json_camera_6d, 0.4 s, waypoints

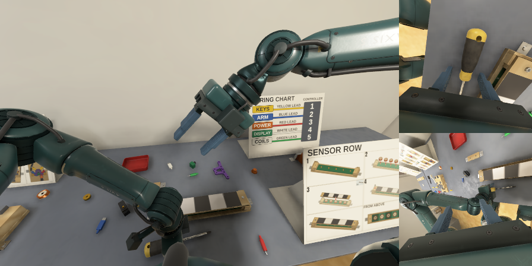R -14 19 290, -65 67 35, 74 49 46, 64. L -73 329 404, 0 83 56, -25 -55 80, 60. Base. Head -8 34. Camera 519, 0 -83 -56
{"right": {"position": [-0.014, 0.019, 0.290], "rotation": [-0.133, -0.562, 0.816, 0.744, 0.488, 0.457], "gripper": 0.064}, "left": {"position": [-0.073, 0.329, 0.404], "rotation": [-0.968, 0.145, -0.207, -0.252, -0.546, 0.799], "gripper": 0.060}, "base": [0.000, 0.000, 0.000], "head": [-0.138, 0.600]}

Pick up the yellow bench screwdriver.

{"right": {"position": [-0.014, 0.020, 0.290], "rotation": [-0.133, -0.562, 0.816, 0.744, 0.488, 0.457], "gripper": 0.064}, "left": {"position": [-0.073, 0.332, 0.406], "rotation": [-0.968, 0.145, -0.206, -0.252, -0.547, 0.799], "gripper": 0.020}, "base": [0.000, 0.000, 0.000], "head": [-0.137, 0.599]}
